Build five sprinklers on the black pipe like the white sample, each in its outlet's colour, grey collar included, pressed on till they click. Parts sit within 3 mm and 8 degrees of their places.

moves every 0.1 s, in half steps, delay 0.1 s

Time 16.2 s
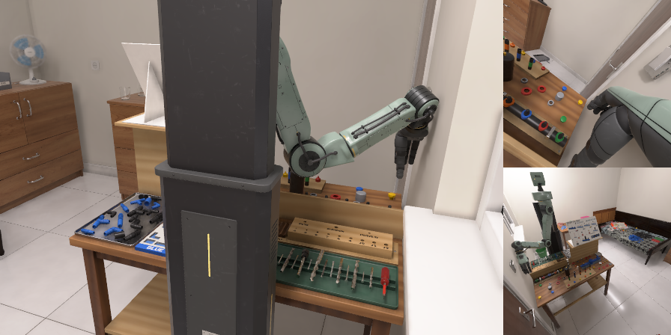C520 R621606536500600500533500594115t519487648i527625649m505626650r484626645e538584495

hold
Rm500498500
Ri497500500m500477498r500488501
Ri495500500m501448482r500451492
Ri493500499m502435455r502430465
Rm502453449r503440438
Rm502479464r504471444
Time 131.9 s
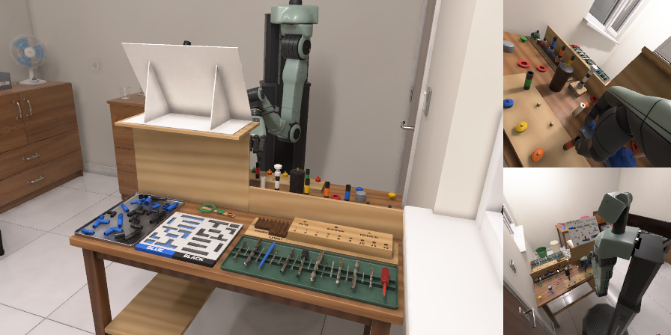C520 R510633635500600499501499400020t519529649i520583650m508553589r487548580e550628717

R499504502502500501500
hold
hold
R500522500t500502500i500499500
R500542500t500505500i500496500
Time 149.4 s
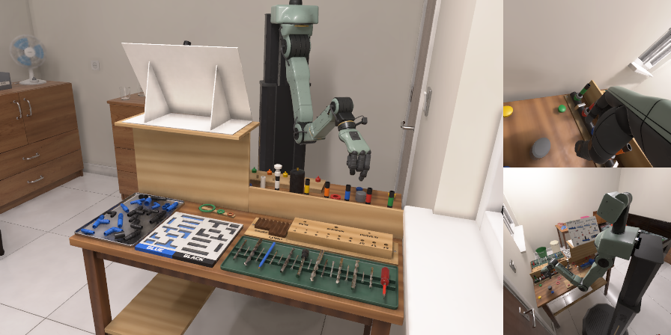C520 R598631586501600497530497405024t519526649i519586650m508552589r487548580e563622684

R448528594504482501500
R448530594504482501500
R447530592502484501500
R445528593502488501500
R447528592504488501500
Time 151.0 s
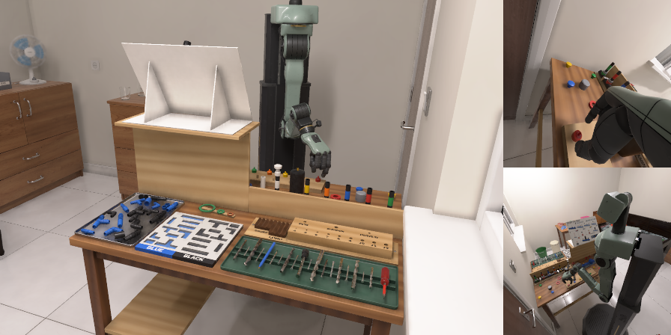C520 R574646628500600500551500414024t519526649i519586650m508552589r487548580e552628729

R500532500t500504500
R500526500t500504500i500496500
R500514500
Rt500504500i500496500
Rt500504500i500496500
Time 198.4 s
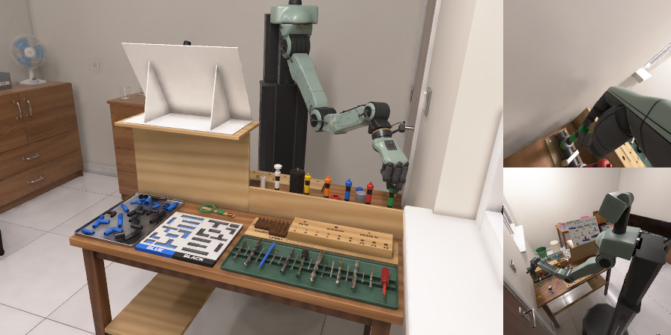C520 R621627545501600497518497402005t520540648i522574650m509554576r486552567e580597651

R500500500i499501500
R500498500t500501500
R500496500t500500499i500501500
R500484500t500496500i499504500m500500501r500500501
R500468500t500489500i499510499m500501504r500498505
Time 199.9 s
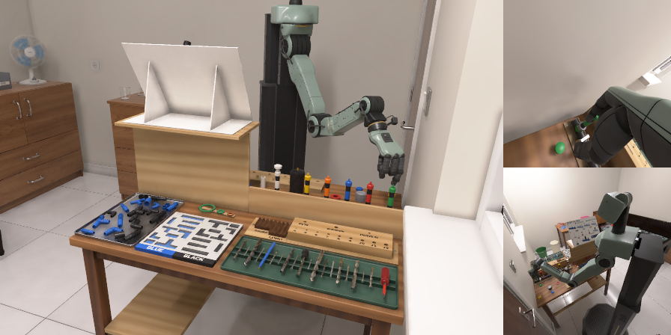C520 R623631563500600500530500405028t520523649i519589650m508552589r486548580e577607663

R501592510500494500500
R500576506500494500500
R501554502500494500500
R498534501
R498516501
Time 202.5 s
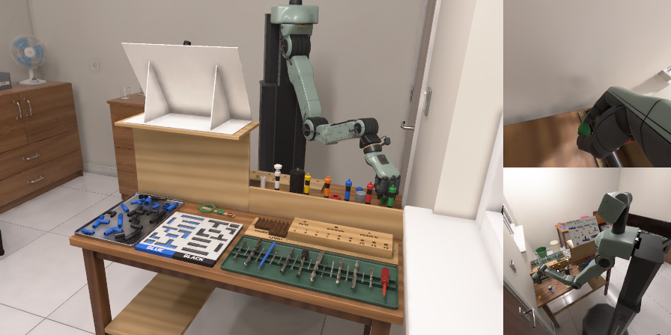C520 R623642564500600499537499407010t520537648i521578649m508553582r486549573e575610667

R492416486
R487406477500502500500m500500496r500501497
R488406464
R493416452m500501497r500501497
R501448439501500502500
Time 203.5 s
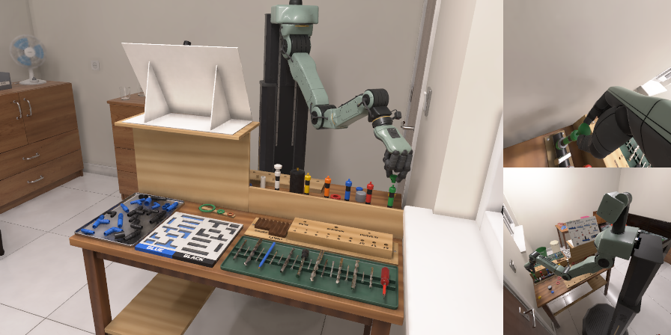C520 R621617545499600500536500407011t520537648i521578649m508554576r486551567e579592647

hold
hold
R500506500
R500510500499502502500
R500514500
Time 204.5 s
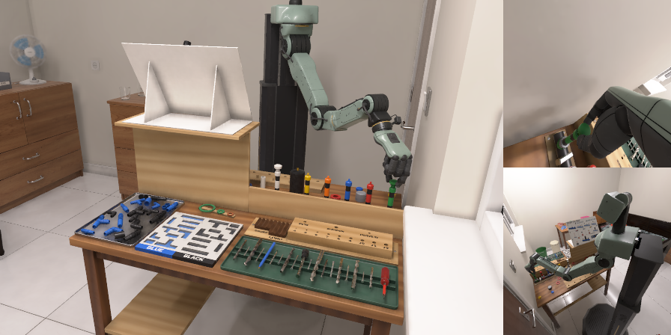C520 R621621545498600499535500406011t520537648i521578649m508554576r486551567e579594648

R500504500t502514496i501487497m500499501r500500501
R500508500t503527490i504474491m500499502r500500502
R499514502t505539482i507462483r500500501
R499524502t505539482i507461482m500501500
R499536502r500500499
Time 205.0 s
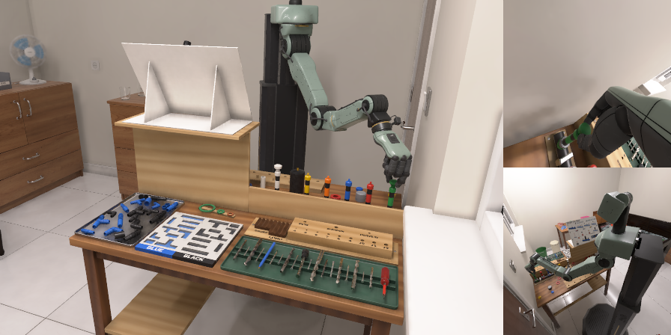C520 R621622545499600498535498406008t520539647i521578649m508554577r486551569e579594649

R499548502m500500499
R499548502m500500499
hold
hold
R501530502t502520493i502479493
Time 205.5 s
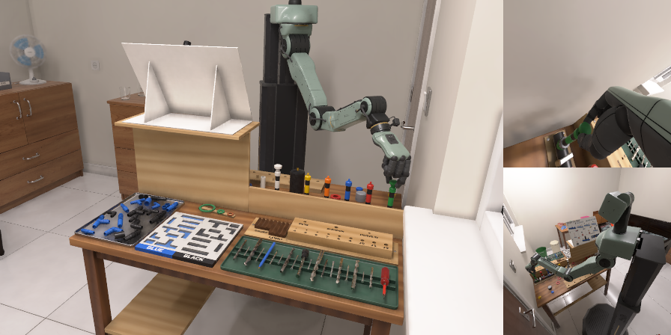C520 R621622545500600496535497406008t520539647i522578649m508554576r486551568e579595649

R502514499t500501500i500500501
R501506498t500499500i501500500
R500500500i501501500
R500496500t501501500
R500494500t501500500i500501500
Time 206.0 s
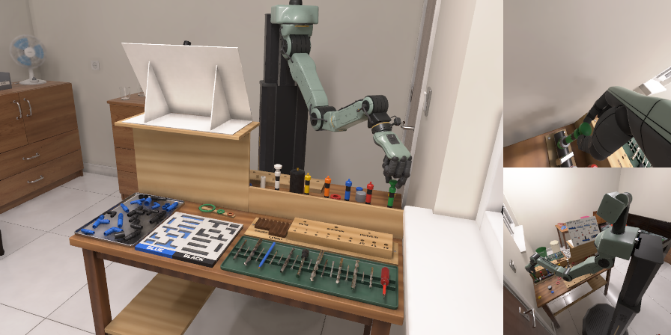C520 R621622545498600499535500406012t520536647i522581650m508554576r486551568e579594648

R500484500t500496500i499504500m500500501r500500501
R501472504t500488500i498510500m500499506r500498505
R502464520t500486501m500500507r500499506
R504464543t500491501i499505500m500500507r500499506
R507478569502502499500t500497501i499500500m500500507r500499506
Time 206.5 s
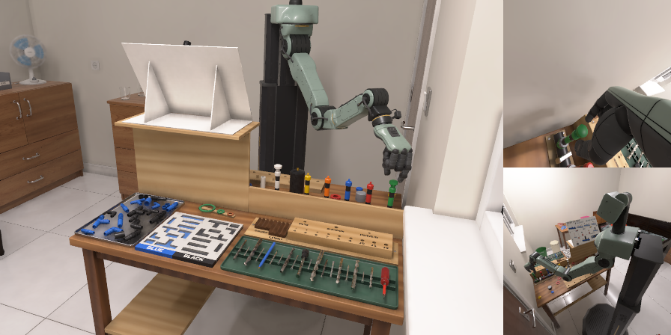C520 R621615548499600499535499406028t520525648i520590650m508554582r486550573e579594648

R514498583502504499500m500499506r500499505
R520528586r500499504
R525550578i500499500
R527564571502498499500m500500501
R529568566
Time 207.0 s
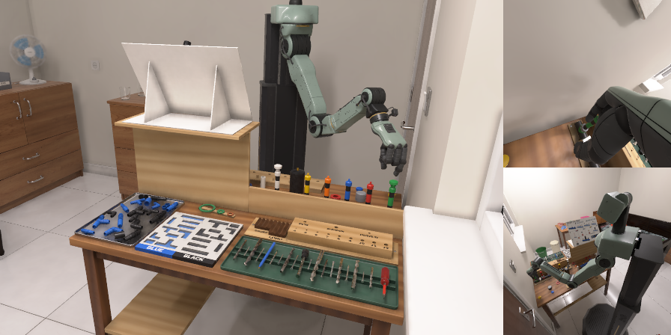C520 R627621570499600499534499406028t520523649i519589650m508553589r486549579e580606662

R533568563502498499500
R537566564
R541566563502498499500
R540564559
R535558550
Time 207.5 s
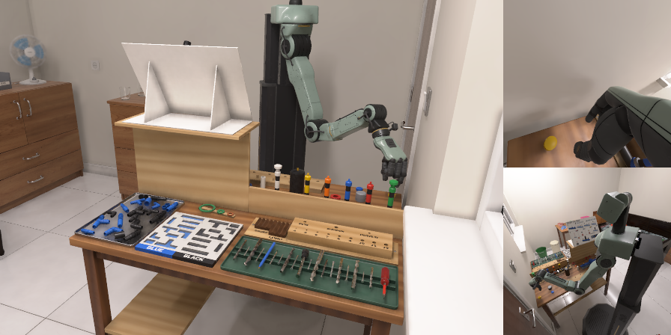C520 R638641589500600500535500406028t520524649i519589650m508553589r486549579e579617682

R528550540
R520536526
R511526516
hold
hold
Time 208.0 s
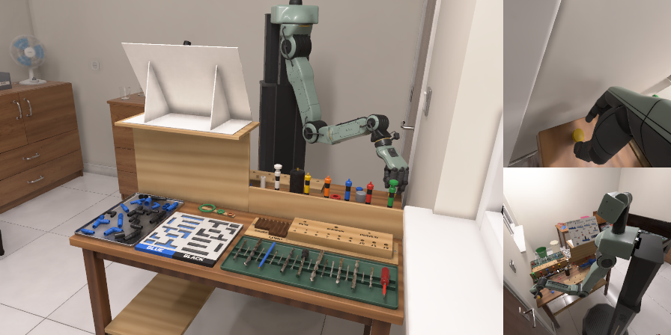C520 R642650596500600500535500407028t520524649i519589650m508553589r486549579e578620687

R500500500
hold
R500502500t500502500i500499500
R500514500t500505500i500496500
R498526501t500505500
R498526501t499505500i500496500
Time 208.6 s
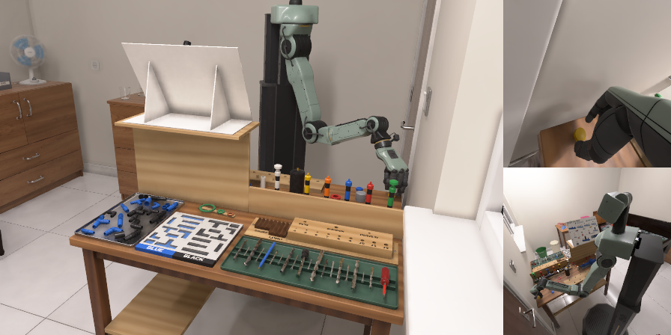C520 R642652596500600500536500407024t520526649i520587650m508553589r486549579e578620688

R500520500t499504500i500496500
R500512500t500504500i501496500
R500504500t500504500i500495500
Rt500505500i500496500
Rt500505500i500496500
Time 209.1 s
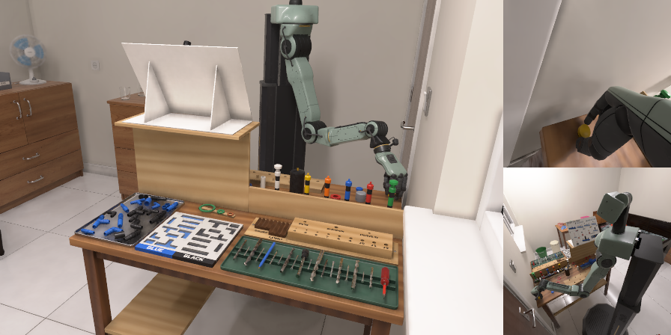C520 R642656596500600500535500407015t519533649i520581650m508553589r486549579e577621689

Rt500505500i501495500
Rt500501500i500498500
Rt500504499i500496499
Rt501508498i501492498m500500497r500500497
R500498500t501512496i502489497m500500496
R498486499r500500496
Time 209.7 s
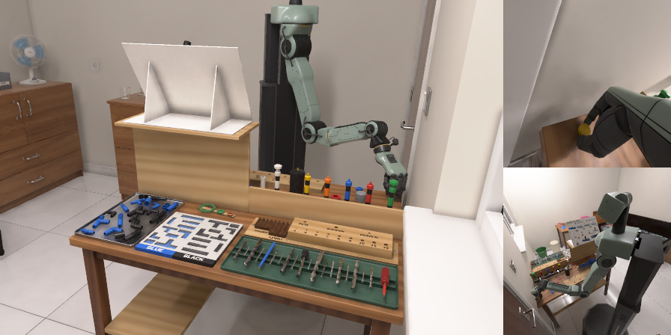C520 R642656596500600500535500407010t520536649i520578650m508553588r486549578e577621689

R488472495500502500500t501512497i502488497m500500496r500500497
R463464488500504500500m500500496r500500497
R436462481m500500496r500500497
R418460476500504500500m500500496r500501497
R411460473500506500500
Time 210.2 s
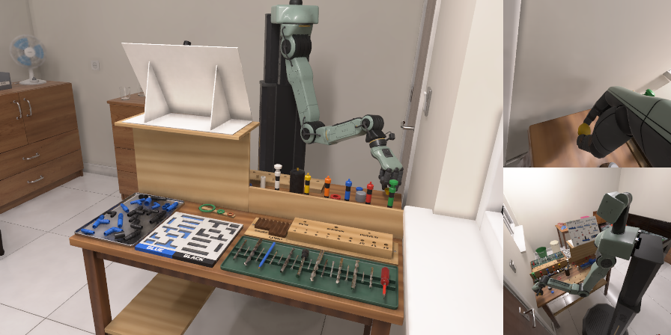C520 R634649593500600500534500406009t520537649i521578650m508553582r486549573e575621687

R409460472501506502500m500500497r500501497
R409460472502506501500m500500497r500501497
R409458472502508501500
R411460472501510502500t501511497m500501498r500501498
R411460473500510500500
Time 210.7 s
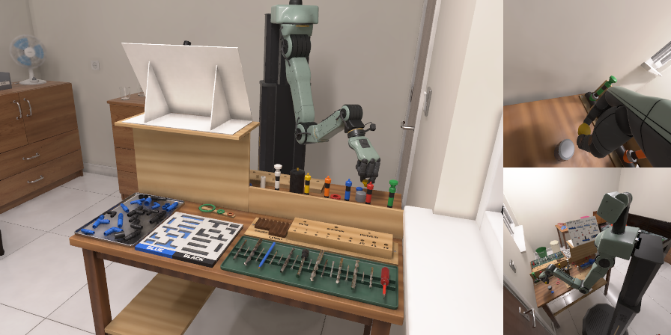C520 R607636585500600500527500404009t520537649i521578650m508553577r486550569e566620682

R409460474501510502500
R409460472501510502500
R411458472499510502500
R411458472501510502500
R411460472500508500500
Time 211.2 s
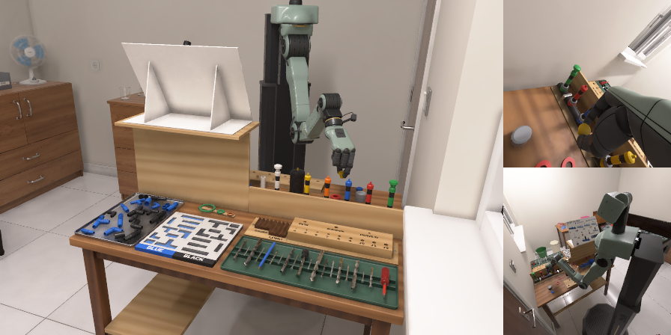C520 R581625577500600500518500402010t520537649i521578650m508554576r486551568e559617674

R409460472500508500500
R411462473501506502500
R421470477501504502500
R434484479501504502500
R457502487499504502500
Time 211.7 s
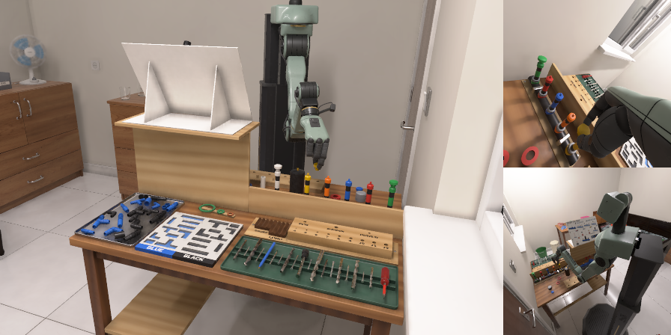C520 R560616571500600500512500401010t520537649i521578650m508554576r486551568e552613666

R482516495498504501500
R496514499
R500504500
hold
hold
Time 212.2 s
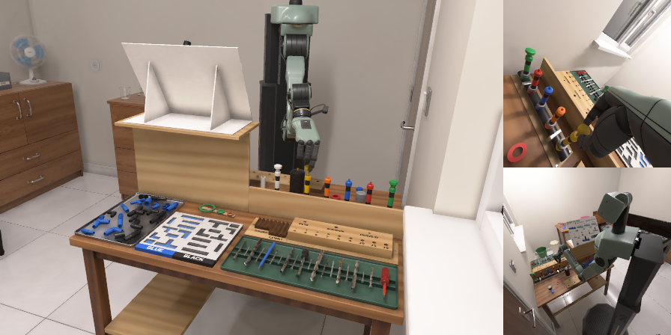C520 R553617569499600500510500400010t520537649i521578650m508554576r486551568e550613666

R499504498499500502500
R499510498
R499514498498500501500
R498516501
R498514501
R499508498
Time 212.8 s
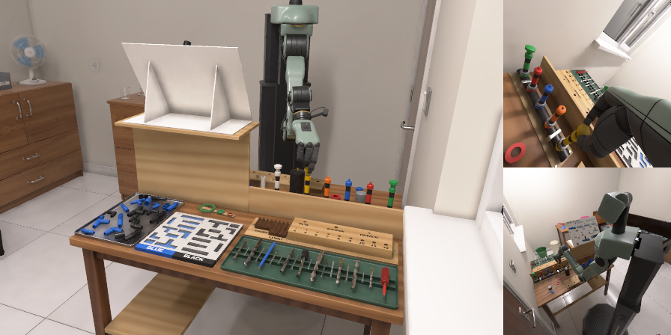C520 R553620569498600498510499401010t520537649i521578650m508554576r486551568e550614668

R500506500
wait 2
R499508498t503516496i502486496
R500510500t504529489i504473490m500500502r500500501
R500518500t506542481i507461482m500500501
R500528500t506542481
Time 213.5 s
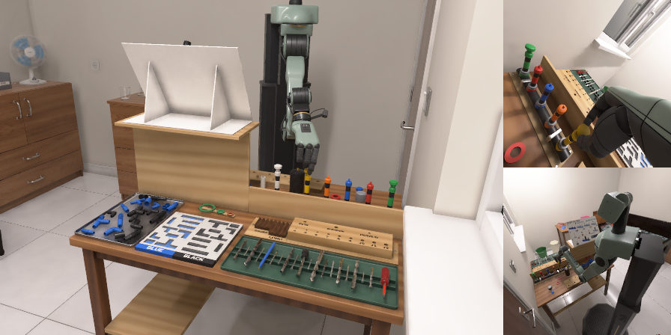C520 R553621569498600498510498401009t520537649i521577650m508554576r486551568e550615669

R499538502i508461481m500500499r500501499
R499548502t505541481
R500548500i508460481
R500548500
hold
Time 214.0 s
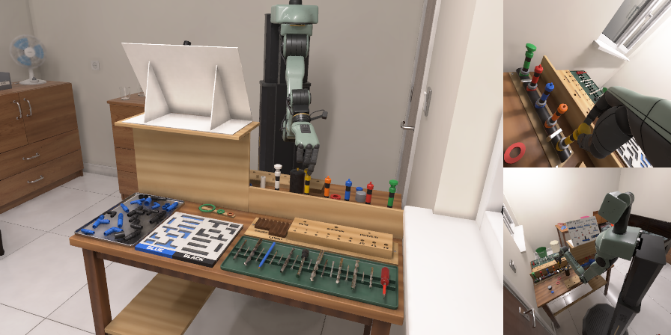C520 R553621569499600496510496401008t519539648i521577649m508554576r486552568e550615670

hold
R499530498t502521493i503479493
R499514496t500500501i500499500
R499506496t500499500i500501500
R499500498
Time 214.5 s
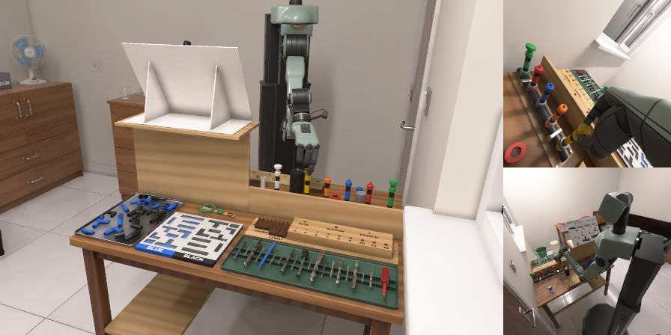C520 R553621569498600498510498401011t519536648i521577649m508554576r486552568e550615669

R499496498t500501499i500501500
R499494498t500501499i500501500
R500484500t500497499i499505500m500500501r500500501
R499472502500502500500t500491500i499509500m500499506r500498505
R492456515500506500500t500488500i499509500m500500507r500497508
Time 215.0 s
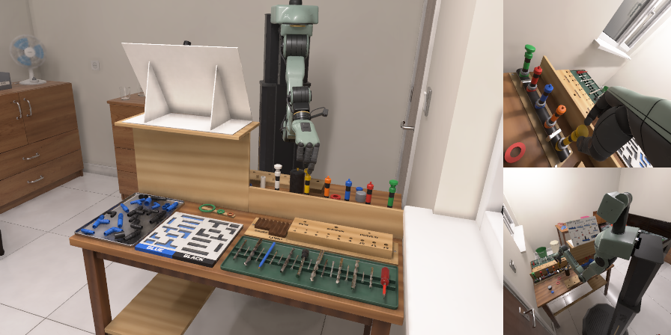C520 R553618569498600498509498400018t519532648i520583650m508553578r486551569e550614667

R482450532500508500500t500492501m500500507r500497508
R468466555502500499500m499500507r500499506
R457492575502492499500m499499506r500500504
R447514582502492499500m500499504r500500503
R444530581502494499500i500499500m500500502
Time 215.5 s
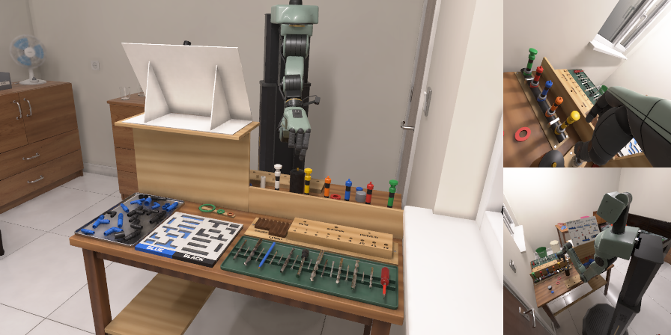C520 R545611582498600498510498400028t519523649i519590650m508552588r486549578e547615670

R444542572502500499500
R441552563504506499500
R435560548504510499500
R427562529502514499500
R421556502502514499500
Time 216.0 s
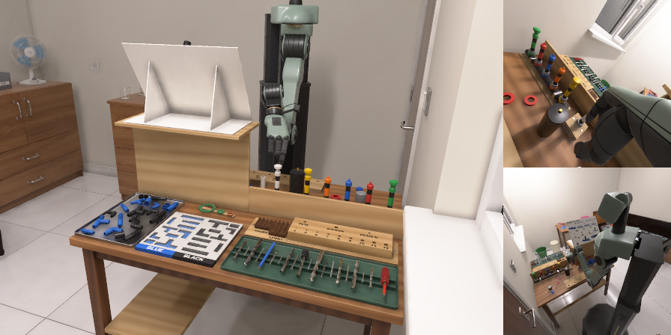C520 R526626600500600499504499400028t519523649i520589650m508552589r486548580e542624692

R422550476502512499500
R431554464
R445560462501498502500
R468566474499490502500
R483566486499486502500
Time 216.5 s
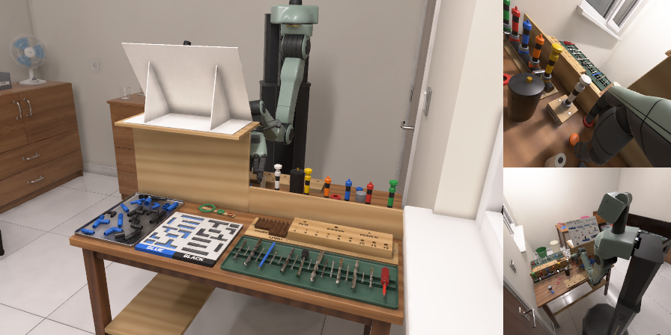C520 R509642592500600501502501400028t519524649i520589650m508552589r486548580e538623691

R494550495498486501500
R499532498498490501500
R502516499
hold
hold
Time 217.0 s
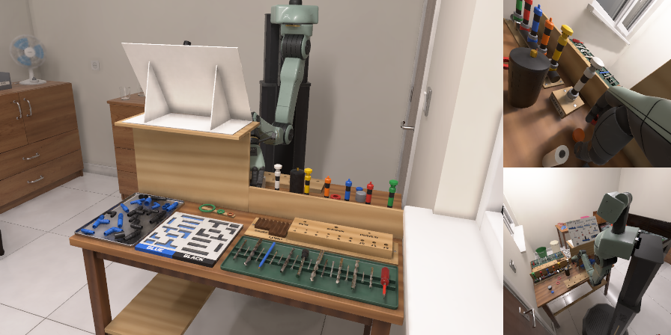C520 R509650591500600500510500400028t519524649i520589650m508552589r486548580e538624692

R500500500
R500502500t500502500
R500514500t500505500i500496500
R500524500
R500526500t500504500
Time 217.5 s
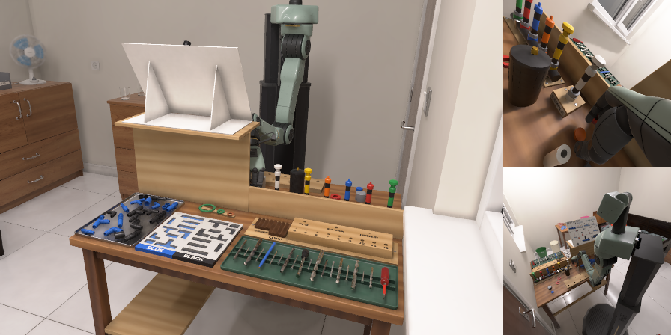C520 R509653591500600500510500400023t519527649i520587650m508552589r486548580e538624693

R500522500t500504500i500496500
R500512500t500504500
Rt500504500i500496500
Rt500504500i500496500
R500500500t500504500i500496500
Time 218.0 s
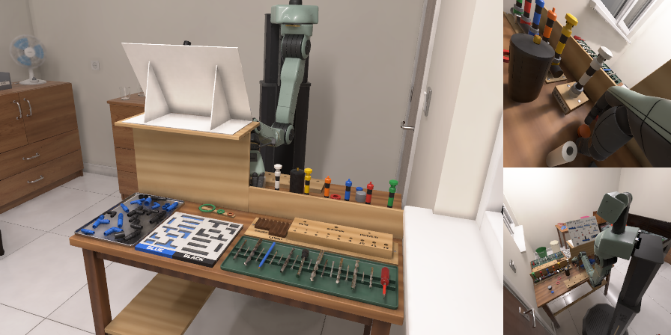C520 R509656591500600500510500400015t520533649i520582650m508552589r486548580e539624694

Rt500504500i501496500
Rt500504500i501496500
Rt500499500i500501500
Rt500503499i500496499r500500499
R500498500t501508498i501492498m500500496r500500497
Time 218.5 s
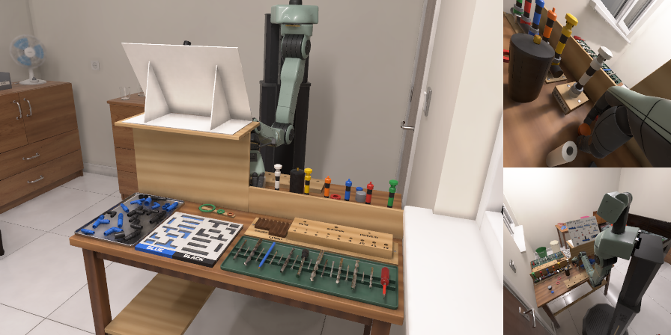C520 R509656591500600500510500400012t520535649i521580650m508553589r486548580e539624694

R500486500t501511497i501489497r500500496
R502468501500502500500m500500496
R505442503500508500500t500511497m500500496r500500497
R510422507500512500500m500500496r500500497
R528414519500510500500m500500496r500500497
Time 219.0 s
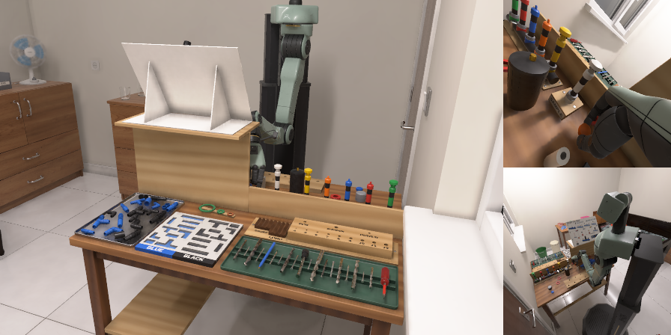C520 R510644592500600499504499400010t520537648i520578649m508553583r486549574e539624692

R546420530502506499500i502490498m500500496r500501497
R563432538m500500496r500501497
R576444539
R584450526502504499500t501510498m500501497r500501497
R587452506502508499500
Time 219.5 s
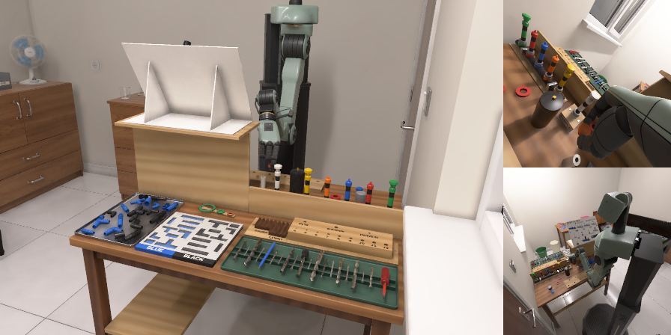C520 R527625601499600499500499400010t519537648i521579650m508553577r486550570e544624693

R587458477502508499500
R584466451502506499500r500502498
R577472436500500500500
R571472430499494498500
R566474427499488498500
